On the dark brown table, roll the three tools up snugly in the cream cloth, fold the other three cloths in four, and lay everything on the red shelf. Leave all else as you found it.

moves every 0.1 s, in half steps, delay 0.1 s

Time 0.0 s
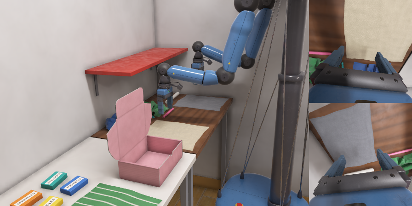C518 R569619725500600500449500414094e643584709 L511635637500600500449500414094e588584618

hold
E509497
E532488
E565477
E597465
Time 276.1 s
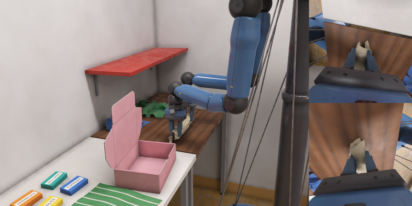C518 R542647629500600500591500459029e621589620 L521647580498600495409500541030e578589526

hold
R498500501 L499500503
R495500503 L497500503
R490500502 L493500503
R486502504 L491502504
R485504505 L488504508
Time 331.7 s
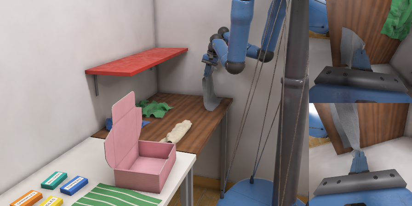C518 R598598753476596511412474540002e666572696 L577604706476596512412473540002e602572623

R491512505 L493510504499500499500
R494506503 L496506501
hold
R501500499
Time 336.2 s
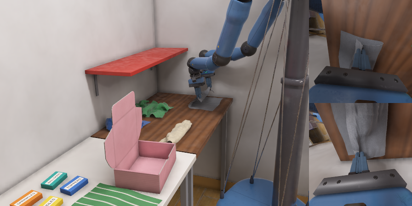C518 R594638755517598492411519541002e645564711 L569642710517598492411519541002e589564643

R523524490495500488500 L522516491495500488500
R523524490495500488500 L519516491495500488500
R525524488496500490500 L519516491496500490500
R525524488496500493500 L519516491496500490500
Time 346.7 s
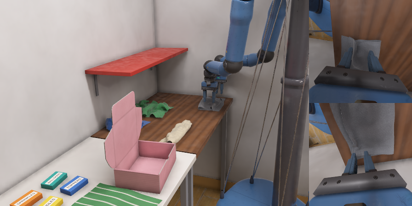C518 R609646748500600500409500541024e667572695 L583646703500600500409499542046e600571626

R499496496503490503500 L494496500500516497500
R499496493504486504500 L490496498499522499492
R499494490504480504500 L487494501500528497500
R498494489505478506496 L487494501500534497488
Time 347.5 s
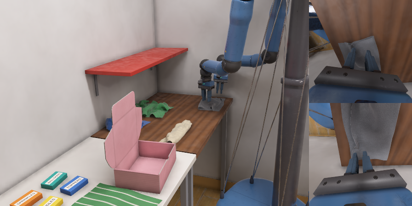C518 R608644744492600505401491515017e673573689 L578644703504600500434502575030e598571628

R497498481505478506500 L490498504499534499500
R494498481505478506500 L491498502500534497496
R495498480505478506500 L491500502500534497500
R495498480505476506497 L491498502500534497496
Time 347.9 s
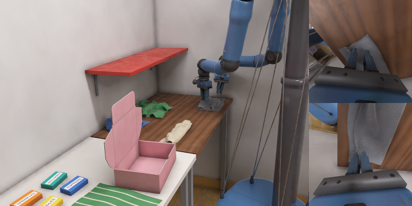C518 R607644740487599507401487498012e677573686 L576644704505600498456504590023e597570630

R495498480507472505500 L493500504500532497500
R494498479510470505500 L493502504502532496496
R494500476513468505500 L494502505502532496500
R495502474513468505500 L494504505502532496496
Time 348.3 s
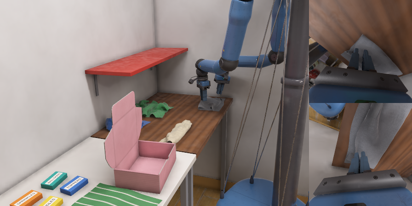C518 R605643735481598510404484475007e681573683 L574644705508600497480504598015e595569632

R494502473511468503500 L495506507502532496500
R493500471511468503503 L495506507502530496500
R491500470513468505503 L497508506503530497500
R491502467513468505493 L497508506503532497496
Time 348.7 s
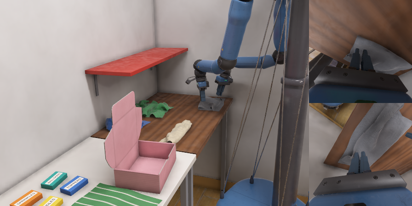C518 R604644730476596513413485454007e685573681 L574645706510599496501503600011e594568635

R490502466511468503500 L497508506502532496500
R487502465511468503500 L498510504502532496495
R483504464513468505500 L498510504502530496500
R483504461510470505500 L500510503503528497500
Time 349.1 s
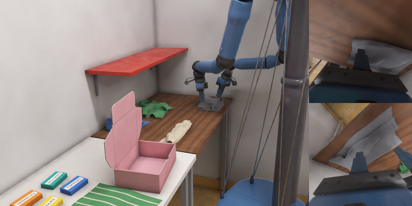C518 R602644722470594515428488432000e690572679 L573647707512599495526501597000e593567637

R481506458510474505500 L501512501501518499500
R476510457511478503500 L503512500500508500500
R474516451511480503500 L503514500500504500500
R471520448511480503500 L503516500
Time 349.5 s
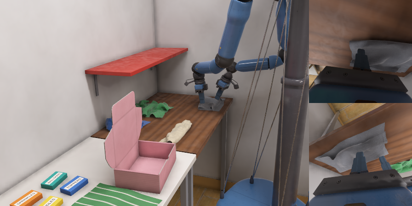C518 R596646712463591517445493417000e692572682 L573650707512599494540500592000e592566640

R472520449510482502500 L503514500500502500500
R474518454508484503500 L504512499
R480514467506488503500 L504510499
R490508480 L501506499501502499500
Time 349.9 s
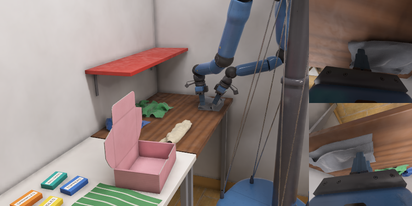C518 R591650702460590519455499411000e690572684 L574653707512599494541500591000e592566641

R495504491500498500500 L501502499
R499502499500498500500 L501500499500500500500
hold
L500500500
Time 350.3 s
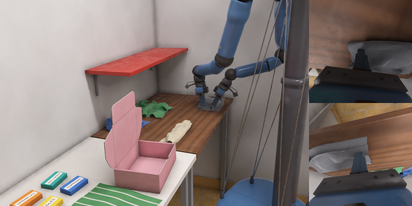C518 R589652699459589519458500409000e689573685 L574654707513599495542500591000e592566641

L500502500
R499504496 L501508499
R497510494 L504514499
R497514494 L503514500
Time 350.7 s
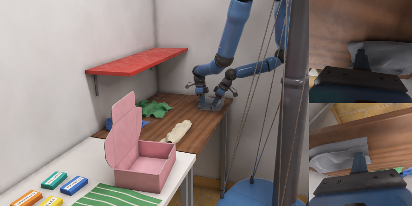C518 R589652699459589519458500409000e689573685 L574655707513599494542500591000e592566641

R499514499 L500512500
R500514500 L500510500
R500512500 L500508500
R500510500
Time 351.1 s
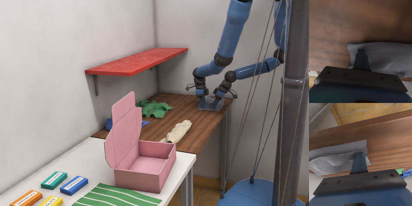C518 R589655699459589519458500409000e687573685 L575658707513599495542500591000e591565642

R499508501
R500506500
R503504500
R504504499
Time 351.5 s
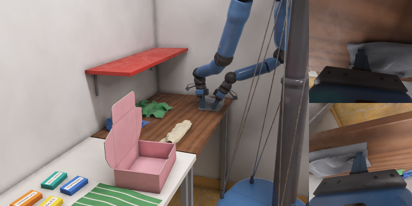C518 R589656698458589519458500409000e687573685 L575658707512599495542500591000e591565643

R507504499
R509504498
R510504496
R514504495
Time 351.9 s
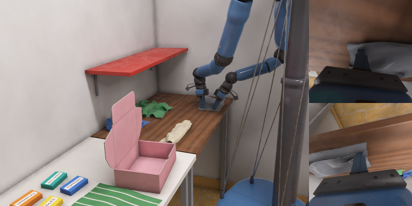C518 R590656698458589519458499409000e688573685 L575658707512599495542500591000e591565643

R514504495
R514504495
R516504494
R517504495
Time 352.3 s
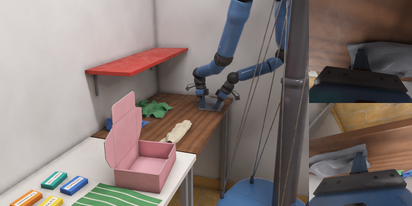C518 R592656697458589519458500409000e690572685 L575658707512599495542500591000e591565643

R516504496
R514504495
R516504494
R516504494
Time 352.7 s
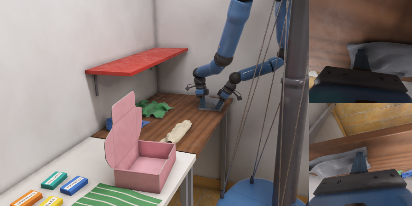C518 R595656696458589519458500409000e693572686 L575658707512599495542500591000e591565643

R514504495
R511504498
R507504499
R504504499
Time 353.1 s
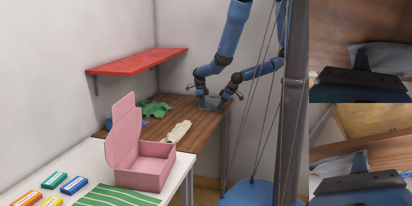C518 R598656695458589519458499409000e695572686 L575658707512599495542500591000e591565643

hold
hold
R503498500 L501498499
R503490500500500497510 L501490499500500500510
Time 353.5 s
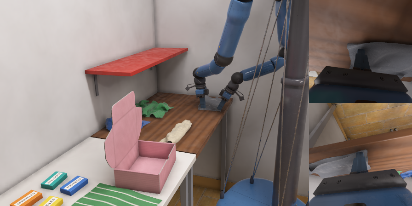C518 R598656694458589519458500409000e695572686 L575658707512599495542500591000e591565643

R500474500499500496506 L500476500500500500506
R501464504496500493511 L498462504500500500511
R502460517493500490500 L498454515
R503458533493500487520 L497454530500500500510
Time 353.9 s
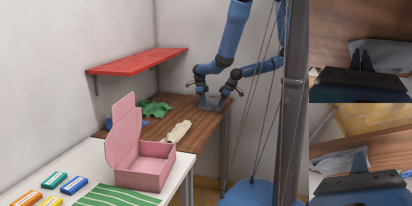C518 R598650695462591517458500409007e696571686 L574651708512599495542500591010e592566640

R504462545494500484500 L497460541
R505470553492500483509 L498466545500500500509
R506476554494498484500 L504472548501498501500
R509478551494498484508 L508476547500496503508
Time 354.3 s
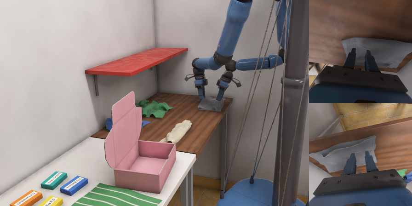C518 R599642707474596511459499409029e691572682 L574642718512599495541499591029e591562648

R509480551495498483500 L511480547
R511484553495498483507 L512482549501498501507
R512488551495498486500 L514488547503498503500
R511492544495498488500 L514492542
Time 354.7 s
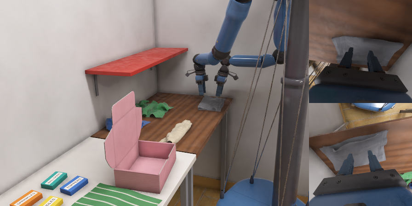C518 R602638718486599506461499408044e683573683 L577639729510599496540500592044e591556657

R507496531498498491500 L511496530501498501500
R505498520497498494500 L506498519
R502500509500500497500
R500500500501500499503
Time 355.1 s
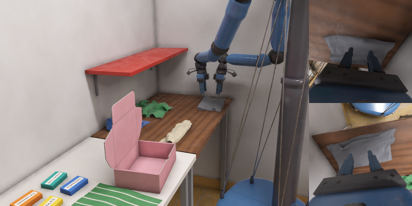C518 R603638724490599503462499408044e679573684 L579638734509599496539500592044e591553662

hold
hold
hold
L501500501
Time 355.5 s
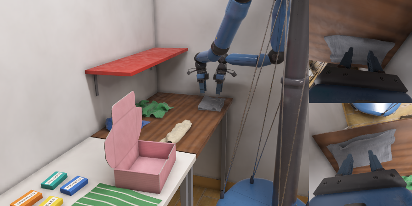C518 R603638723490599504462500408047e679573684 L579638733510599497539499592044e591553662

hold
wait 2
R500500500
R500510500e500510500 L500508500e500508500
R500526500e500526500 L500526500e500526500
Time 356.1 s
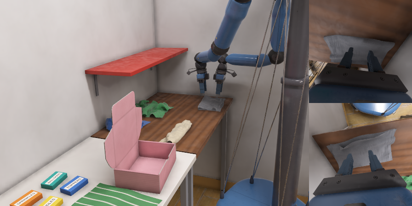C518 R603638723490599504462500408047e679573684 L579638734510599497539499592044e591553662

R501540501e500538500 L500542500e499538501
R501546501e500542500 L500548500e498538504
R500548500e500540500 L500548500e498536504
R499542499e500540500 L500542500e500538503
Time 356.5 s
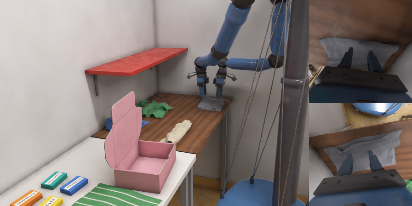C518 R603646724490599504462500408047e679581684 L579646734510599496539500592044e591559663

R500528500e501540499 L500528500e500544494
R500510500e501526499 L500510500e502532493
R501502499 L500502497
hold
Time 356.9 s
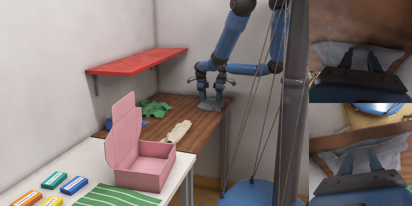C518 R603653724490599504462500408047e679588684 L579653734510599497539499592044e591568662

hold
hold
R497504500 L500504500500498500500
R496510501500498500500 L499508499
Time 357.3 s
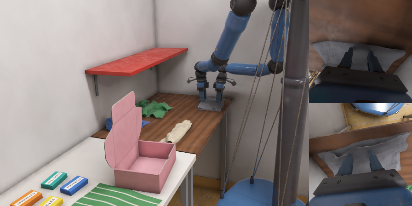C518 R603653723490599504462500408047e679588684 L579653733509599497539499592044e591568662

R496514501500496500500 L497512497500496500500
R496518501500496500500 L497516497497494500500
R496518501 L499516499
R499514501 L500514500
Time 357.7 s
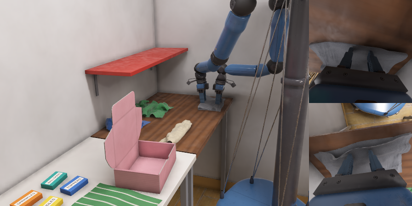C518 R602656724490599503464500407047e678588685 L578656733510599496536500593044e590566664

R500510500 L501510499
R501506499500500500497 L501506499
R501506499 L500504500
L500504500500500500503
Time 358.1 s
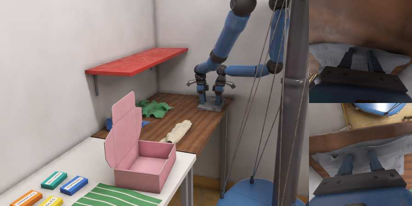C518 R602658724490599504464500407047e677588685 L578658733510599496535500594044e590564666

R500508500500500500509 L500504500500500500503
L500504500500500500503
hold
R501508501499500501494 L500504500500500500493
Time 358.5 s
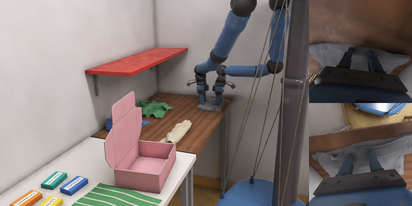C518 R602658724490599504464500407046e677588685 L578658733509599496535500594047e590565666

hold
hold
hold
R501506499
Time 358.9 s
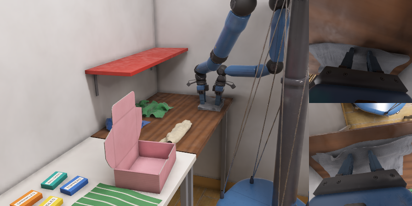C518 R602658724490599504464500407040e678588685 L578658733509600497535500594040e590565665

hold
hold
R501508499500500500494 L500504497499500499495
hold
L499504499500500500495
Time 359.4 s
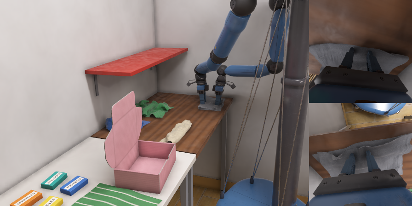C518 R602658724490599504464500407035e678588685 L578658733509599496535500594040e590565665

hold
hold
hold
R501508499499500499494 L501504499499500499493
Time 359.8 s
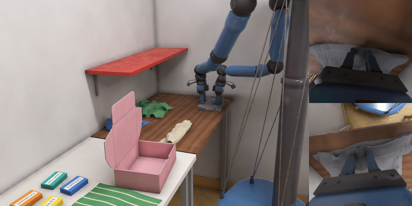C518 R602658724489599504464500407035e678588685 L578658733509600497535500594035e590565665

hold
hold
L500504497500500500504
hold
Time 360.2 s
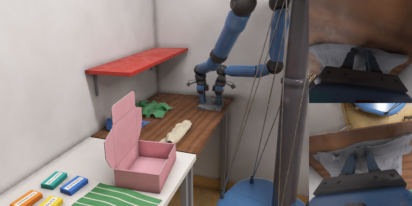C518 R602658724490599504464500407030e677588685 L578658733510599497535500594028e590565665

L500504497
hold
R503506500500500500493 L500504497499500499494
hold
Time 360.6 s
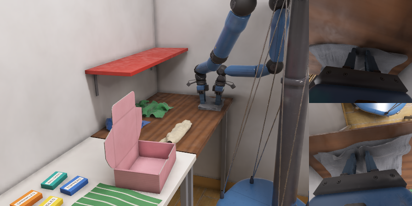C518 R602658724490599504464500407024e677588685 L578658733510599497535500594029e590565665

R501508499
hold
hold
hold
R501508499499500499494 L500504497499500501494
